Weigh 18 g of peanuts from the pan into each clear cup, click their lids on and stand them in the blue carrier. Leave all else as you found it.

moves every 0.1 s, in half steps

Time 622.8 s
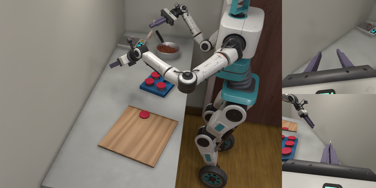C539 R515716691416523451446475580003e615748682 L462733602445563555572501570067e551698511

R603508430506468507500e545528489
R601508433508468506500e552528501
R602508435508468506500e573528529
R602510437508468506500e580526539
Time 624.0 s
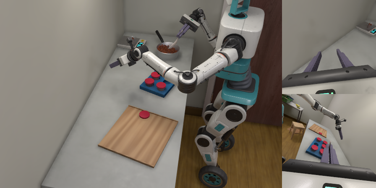C539 R559719662443524421420461546003e642758688 L462733602445563555571501570067e551698511

B500500499
B500500493
B500500482
B500500469
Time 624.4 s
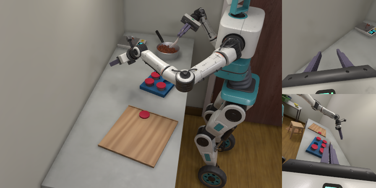C539 R561719665440524424422461549003e644758688 L462733609447563557574501567067e549698513

R501500502 L501500504 B500500457
B500500447
R501500502 B500500438
L499500502 B500500432
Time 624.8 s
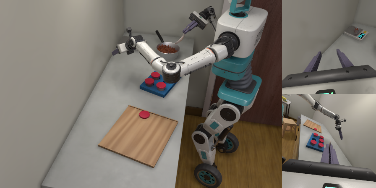C539 R571719677430524433430461559003e656758687 L464733636456563564583501556067e535698530

B500500428
B500500425
B500500425
B500500428
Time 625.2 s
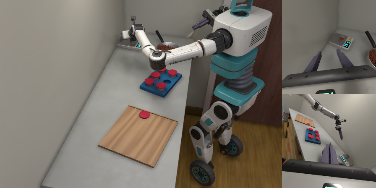C539 R591719694415524453447461575003e674758683 L477733682474563573594501533067e520698558

B500500434
B500500441
B500500449
B500500460
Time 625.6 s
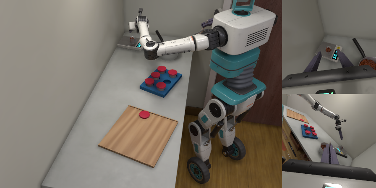C539 R606719703408524468461461583003e687758677 L492733710487563577599501516067e513698582

L499500498 B500500472
L499500496 B500500485
R498500499 L496500495
hold
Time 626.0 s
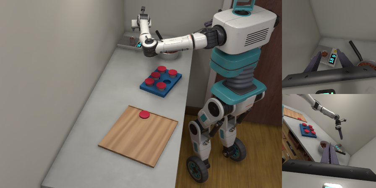C539 R610719704407524472464461585003e691758674 L496733715490563577599501512067e512698589

L500500500
R500500500
hold
hold
L494506508498496501500
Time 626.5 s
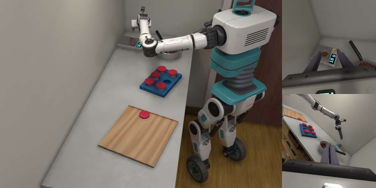C539 R610719704407524472464461585003e691758674 L496733715490563577599501512067e512698589

L487514518498492499500
L473526535495484497500
L462536549491478496500
L458540556489476497500
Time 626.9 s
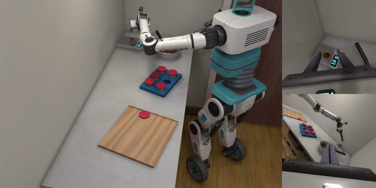C539 R610719704407524472464461585003e691758674 L491738722483566573597499523067e513700599

L459538554491476498500
L469528538494482500500
L480516523496488499500
L488508510
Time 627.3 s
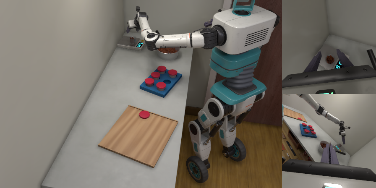C539 R610719704407524472464461585003e691758674 L484745731475571566593499536067e516701613

L497502503
hold
hold
L500508500
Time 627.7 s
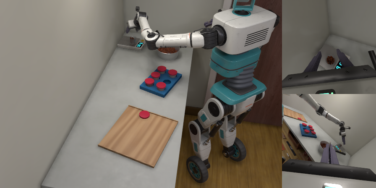C539 R610719704407524472464461585003e691758674 L483745731474571566593500536067e517701613

L500518500
L500532500
L500544500
L502550499501500502500
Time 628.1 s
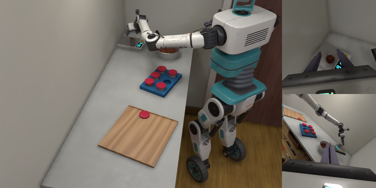C539 R610719704407524472464461585003e691758674 L483751731474571566593500536067e517704614

L501548498
L499536498
L500522500
L500510500
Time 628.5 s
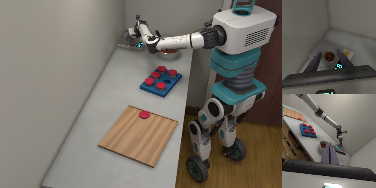C539 R610719704407524472464461585003e691758674 L483759731474570566593500536067e518707613

L500502500
hold
L500500500500498500482
hold
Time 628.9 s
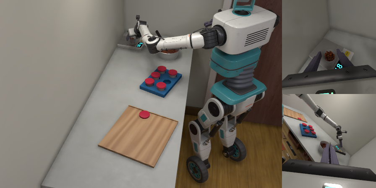C539 R610719704407524472464461585003e691758674 L483760731473570566593500537067e518708613

hold
hold
hold
hold
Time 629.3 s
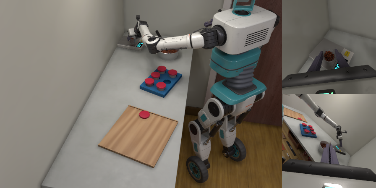C539 R610719704407524472464461585003e691758674 L483760731473570566593500537051e518708613

hold
hold
L500486500
L502472499
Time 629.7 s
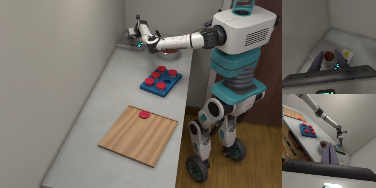C539 R610719704407524472464461585003e691758674 L484758731473570566593500537051e518707613

L513456496500502500500
L529448492500504500500
L549458488500504500500
L560476485500506500500
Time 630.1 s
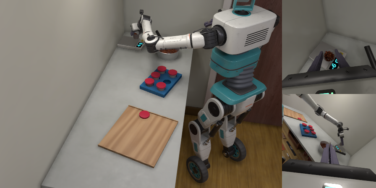C539 R610719704407524472464461585003e691758674 L492749729475570567594500535051e516704610

L552492487
L535498492499504498500
L518502497
L506502498
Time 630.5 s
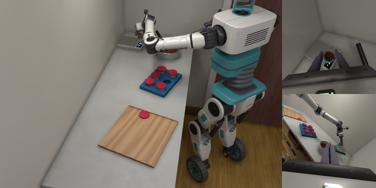C539 R610719704407524472464461585003e691758674 L498748727477570567595500533051e515704607

hold
hold
hold
B500500504
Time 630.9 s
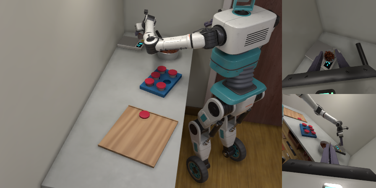C539 R610719704407524472464461585003e691758674 L498748727477571567595500532051e515704607

B500500512
B500500523
L498500499 B500500533
R498500499 B500500542
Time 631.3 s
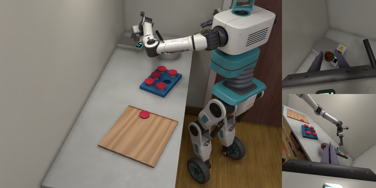C539 R602719701410524465458461582003e687758677 L489748715472571565592500540051e516704599

L499500498 B500500551
L499500498 B500500559
B500500565
L499500498 B500500570
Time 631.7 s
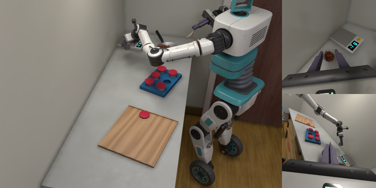C539 R586719691418524448443461572003e674758683 L472748684460571559583500556051e519704576

B500500574
B500500577
B500500578
B500500578
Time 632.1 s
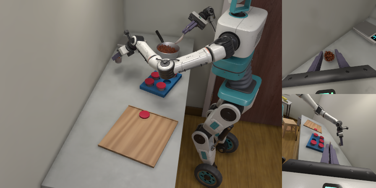C539 R568719674432524430428461557003e656758687 L459748640447570548567500574051e531704547

R500500500 B500500577
L500500500498498501500 B500500575
B500500570
L501498502500500500500 B500500565
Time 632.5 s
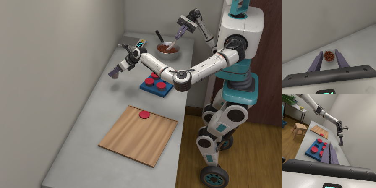C539 R555719655450524417417461539003e637758687 L457748597438571534548500588051e548704522

B500500558
B500500551
B500500543
L501500502 B500500533
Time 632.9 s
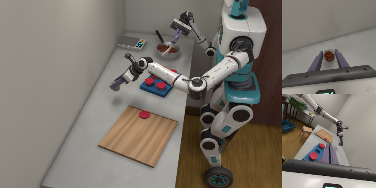C539 R550719642461524411412461527003e625758685 L460748572434571525536500593051e563704507

R501500502 B500500523
L499500504 B500500513
R501500504
L499500502
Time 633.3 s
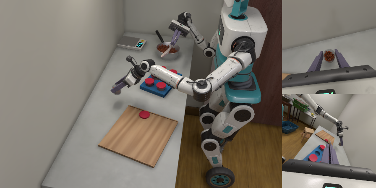C539 R548719638465524409411461524003e621758684 L462748564433571522532500595051e567704504

hold
hold
hold
L504500501500504500500
L513502502500508500500
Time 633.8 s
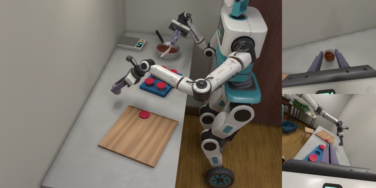C539 R548719638465524409411461524003e621758684 L462748564433571523533500594051e567704504

L524504503500516500500
L535506504500526500500
L545508505500534500500
L558512506500542500500
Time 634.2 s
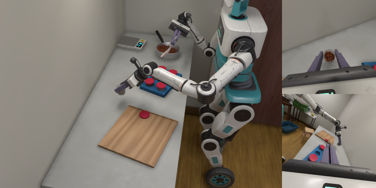C539 R548719638465524409411461524003e621758684 L469749565438571534549501587051e572704498

L573514508500552500500
L584514509499560498500
L590516509499564498500
L594516508502566499500
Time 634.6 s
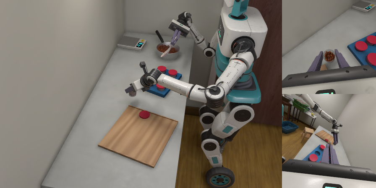C539 R548719638465524409411461524003e621758684 L487753567458571557581501559051e580704491

L592514507502562499500
L585516504500556500500
L568522503500546500500
L549530502499536498500
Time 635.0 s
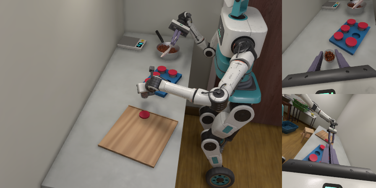C539 R548719638465524409411461524003e621758684 L505756568484570569598501521051e583705489

L528542502499520498500
L510550499
L502542499
L500530500
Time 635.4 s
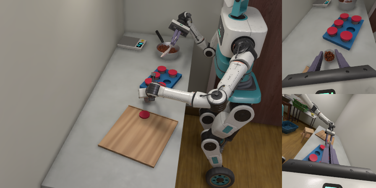C539 R548719638465524409411461524003e621758684 L508766568491571570599500512051e583709491

hold
L499504498
hold
hold
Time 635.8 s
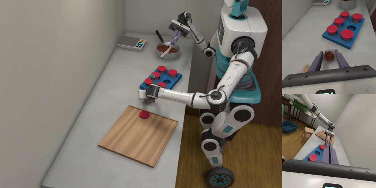C539 R548719638465524409411461524003e621758684 L508768568491571570599500513051e583710491

L500500500
L500500500500500500516
hold
hold
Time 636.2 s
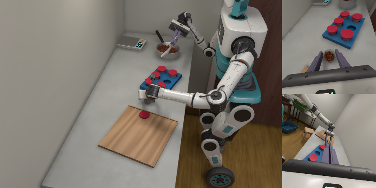C539 R548719638465524409411461524003e621758684 L508768568491571570599500513065e583710491

hold
L500498500
L500486500
L500468500
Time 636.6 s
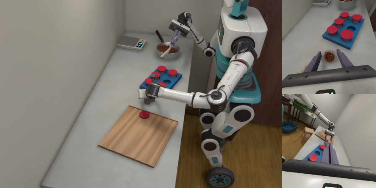C539 R548719638465524409411461524003e621758684 L508766568491571570599500513067e583709491

L499444498498502501500
L500430492496506501500
L497440474492514500500
L496460457488522501503
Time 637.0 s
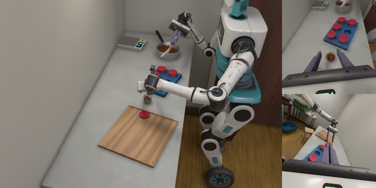C539 R548719638465524409411461524003e621758684 L508753564496574567600501505067e581704490

L493482448484528503500
L494498443480532504500
L493504442480532504500
L493504440480530504500
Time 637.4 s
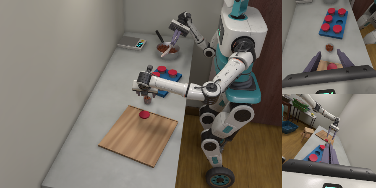C539 R548719638465524409411461524003e621758684 L507752551508582556598503482070e575701495

L492504438480530502500
L493504440480530502500
L493508446482528503503
L493512454484524503500
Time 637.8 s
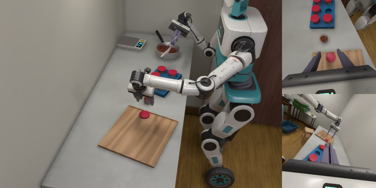C539 R548719638465524409411461524003e621758684 L505753539517589542592501460070e568698500

L496518472490514503500
L497520490
L499516498498500501500
hold
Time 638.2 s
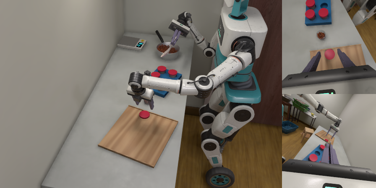C539 R548719638465524409411461524003e621758684 L505756536518591538590500457073e567698502

hold
hold
hold
L500506500
L500516500
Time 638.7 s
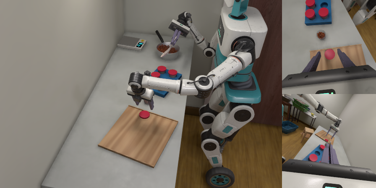C539 R548719638465524409411461524003e621758684 L505757536518591538590500457073e567698502

L501532502
L501546502
L501550502
L500548500
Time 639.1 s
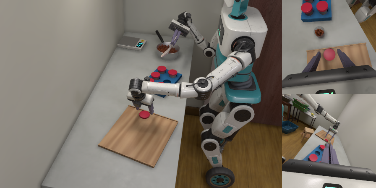C539 R548719638465524409411461524003e621758684 L505767537518591538590500457073e567701503

L498534501
L501522502
L501510502
hold
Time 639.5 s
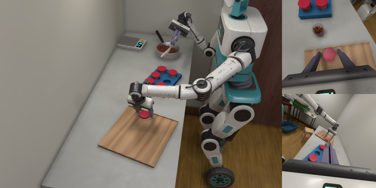C539 R548719638465524409411461524003e621758684 L505771537518591538590500457073e567704504

hold
L500500500500500500483
hold
hold
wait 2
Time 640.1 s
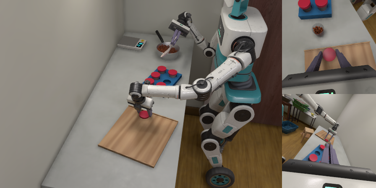C539 R548719638465524409411461524003e621758684 L505771537518591538590500457057e567704504

hold
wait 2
L500486500
L500470500
L500448500500498500500
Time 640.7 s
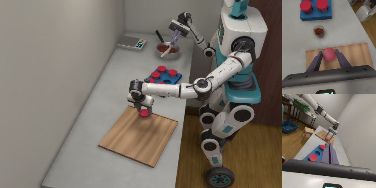C539 R548719638465524409411461524003e621758684 L505767537518591538590500457057e567702503

L501434504500494500500
L507442510502480499500
L514460519502464499500
L520482527500446500500
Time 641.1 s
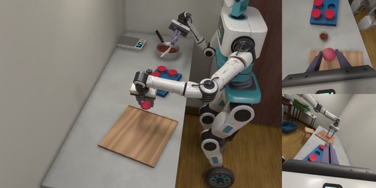C539 R548719638465524409411461524003e621758684 L507756540510591541597500476057e572699497

L525494534500434500500e560494443
L527500536502430499500e563488446
L527500536502430499500e558486456
L527500536502428499500
